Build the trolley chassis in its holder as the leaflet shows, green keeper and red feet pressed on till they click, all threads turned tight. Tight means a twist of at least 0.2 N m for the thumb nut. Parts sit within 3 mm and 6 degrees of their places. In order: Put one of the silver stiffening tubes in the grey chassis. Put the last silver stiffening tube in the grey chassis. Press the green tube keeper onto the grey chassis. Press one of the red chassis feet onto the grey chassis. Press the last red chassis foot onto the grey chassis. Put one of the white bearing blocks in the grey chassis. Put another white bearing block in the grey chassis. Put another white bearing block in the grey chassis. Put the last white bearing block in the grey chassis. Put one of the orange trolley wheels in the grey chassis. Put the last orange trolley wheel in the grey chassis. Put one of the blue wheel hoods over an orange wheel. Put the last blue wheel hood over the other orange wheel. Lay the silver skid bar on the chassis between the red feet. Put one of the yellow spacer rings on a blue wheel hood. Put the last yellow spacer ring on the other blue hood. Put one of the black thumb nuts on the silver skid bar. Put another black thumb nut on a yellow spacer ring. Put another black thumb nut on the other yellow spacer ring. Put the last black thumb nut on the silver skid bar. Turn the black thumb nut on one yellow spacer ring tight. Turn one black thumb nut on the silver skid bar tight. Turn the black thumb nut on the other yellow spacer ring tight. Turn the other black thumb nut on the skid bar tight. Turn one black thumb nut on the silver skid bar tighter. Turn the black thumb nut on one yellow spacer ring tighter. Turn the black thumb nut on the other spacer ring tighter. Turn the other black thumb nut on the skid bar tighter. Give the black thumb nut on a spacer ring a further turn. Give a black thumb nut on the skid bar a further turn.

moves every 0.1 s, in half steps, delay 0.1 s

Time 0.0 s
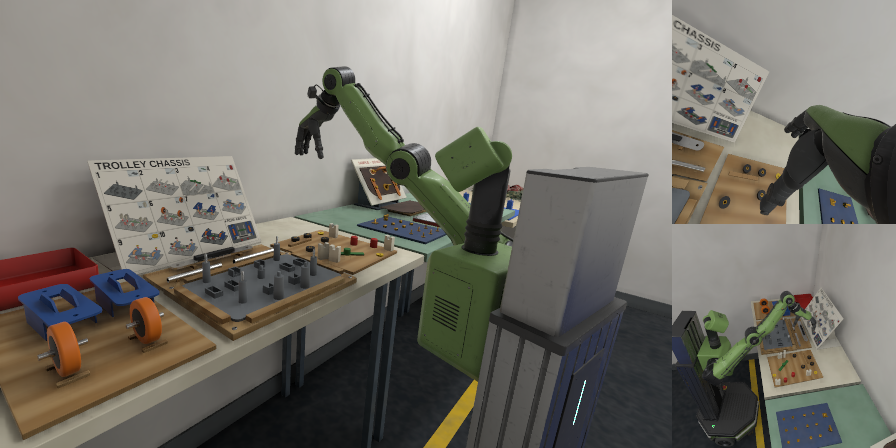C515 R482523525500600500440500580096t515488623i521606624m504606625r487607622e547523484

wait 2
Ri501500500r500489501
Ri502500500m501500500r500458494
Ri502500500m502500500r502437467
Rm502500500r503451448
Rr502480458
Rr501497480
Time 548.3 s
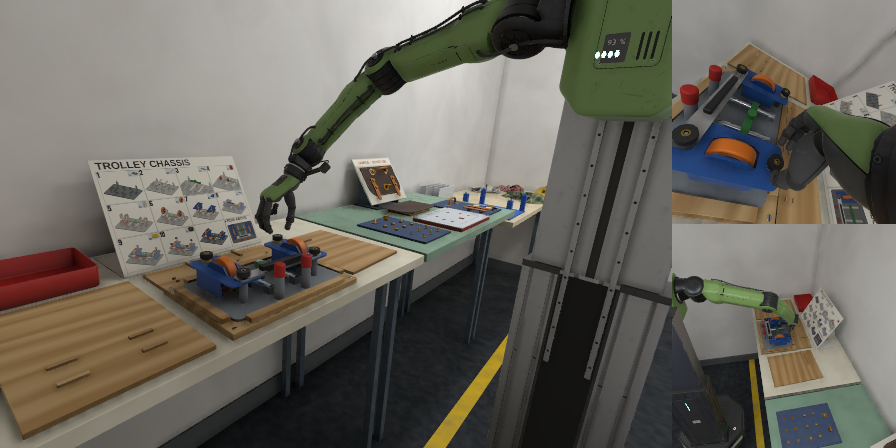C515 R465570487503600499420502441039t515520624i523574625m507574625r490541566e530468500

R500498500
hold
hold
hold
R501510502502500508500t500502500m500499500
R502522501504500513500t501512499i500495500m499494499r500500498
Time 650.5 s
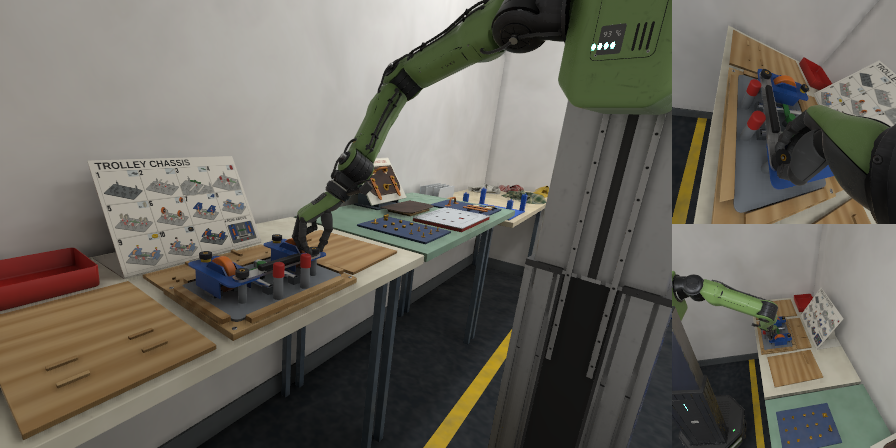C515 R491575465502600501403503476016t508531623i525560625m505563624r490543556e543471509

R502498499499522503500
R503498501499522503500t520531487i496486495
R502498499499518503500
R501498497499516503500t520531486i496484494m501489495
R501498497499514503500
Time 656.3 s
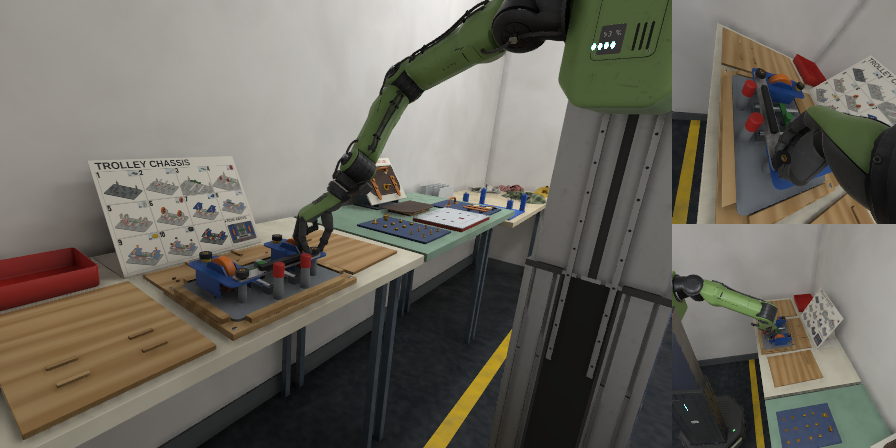C515 R491575464501600500401501485015t506531623i524559625m507563625r490543555e545473509

R503498501499520503500
R503498501501516502500t523535483
R503498501501512502500
R503498501500510500500i496484493m496480490
hold
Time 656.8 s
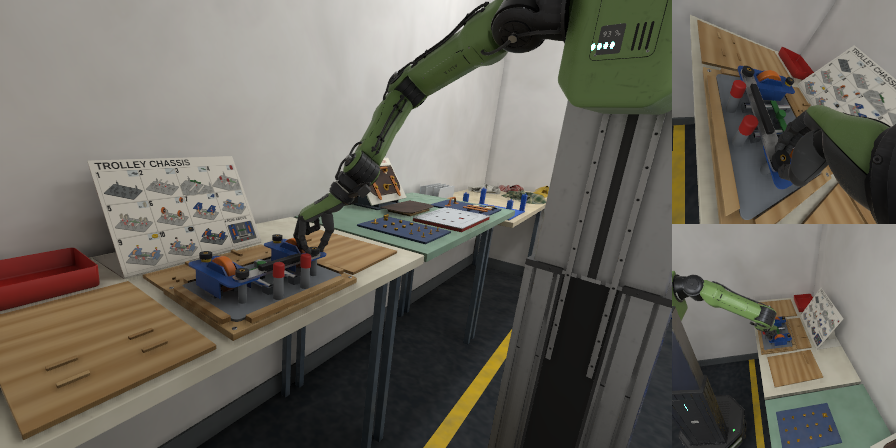C515 R491575465500600500400500495015t506531623i524560625m509563625r490543555e547476509

R503498501500504500500
R503498501
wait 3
R503498503
hold
hold
Rt513519495i498491497m499489496
Rt500501500i500499500m500499500
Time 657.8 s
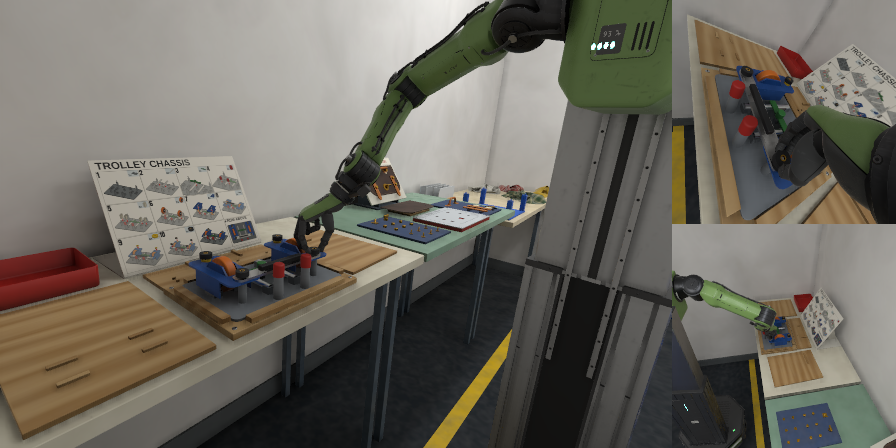C515 R491575464500600500400500495016t506531623i524560625m507563626r490543555e547476509

Rt500498500i500502500m500501500
Rt501498500i500503500m500503500
Rt502497500i500504500m500503500
Rt504492500i500508500m500507499r500499503
Rt506491501i500511500m500508499r500499505
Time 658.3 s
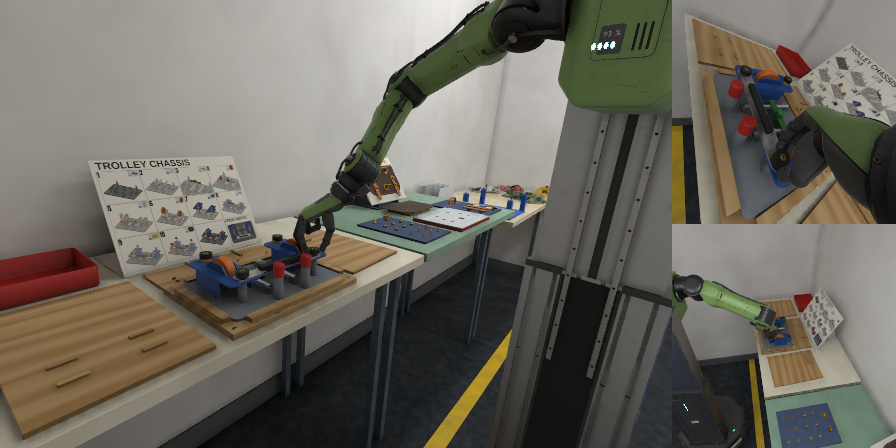C515 R491575465500600500400500496026t507526623i524566625m507568626r490543556e547475509

Rt506494501i499509500m499506499r500499505
Rt505498501i499503500m499502500r500499505
Rt503500501r500499505
R502488499502502499500t502500500i500499500r500499504
R501468497508504499500r500499503
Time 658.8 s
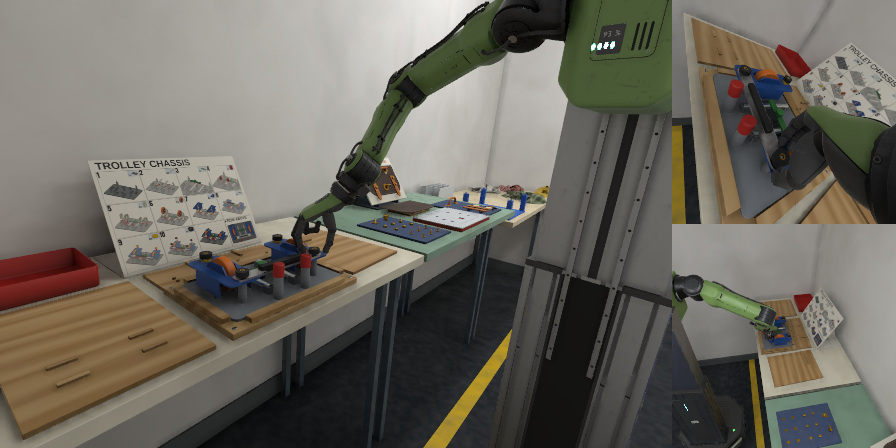C515 R491574465500600500400500497038t514520624i523573625m506573625r490541564e546474509

R501454496511508502500t501500500
R501448496513516506500
R503446497515520512500
R506446498514522516500e433444454
R508446499511520519500e450460461
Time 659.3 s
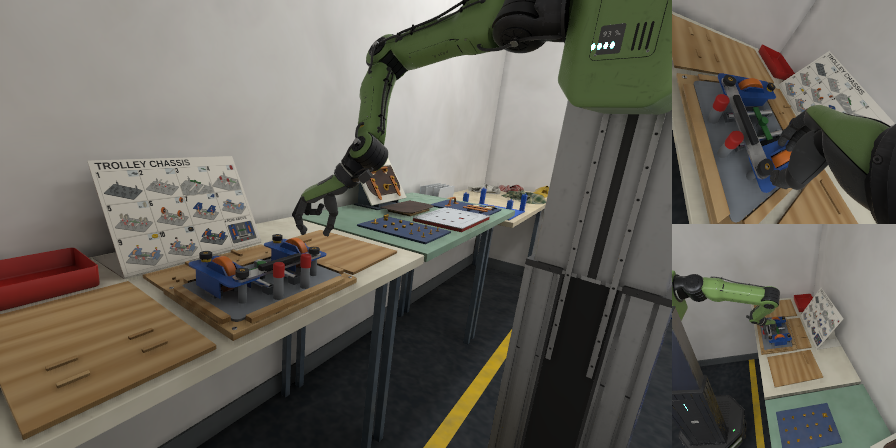C515 R491560464493599513401491512038t515520624i523573625m506573625r490540566e528457501

R506444500512516521500e472482476
R505448502514512521500e493496492
R503458503512510515500
R503472501508506510500
hold
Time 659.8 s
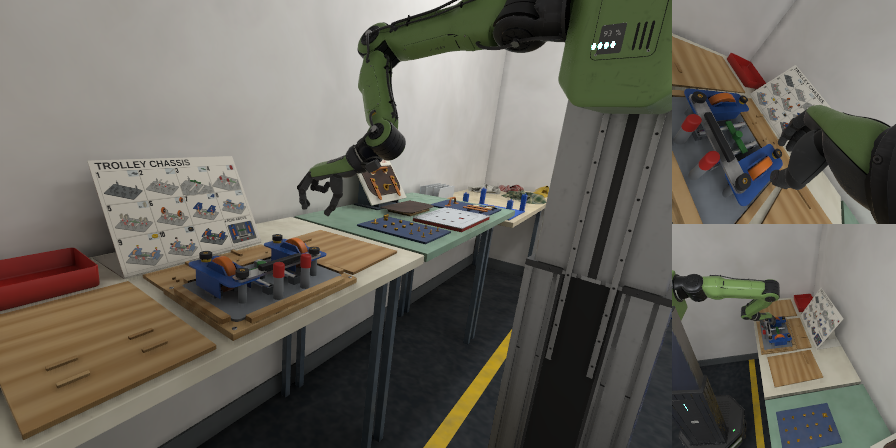C515 R492548465479595524406474521038t515520624i523573625m506573625r490540566e525455499

hold
hold
hold
hold
R498500501
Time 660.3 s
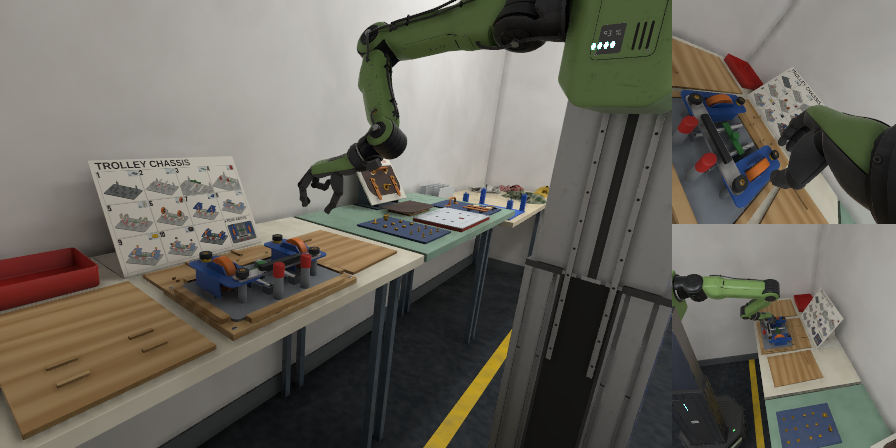C515 R492548465479595524406474521038t515520624i523573625m506573625r490540566e525455498

hold
hold
hold
hold
hold
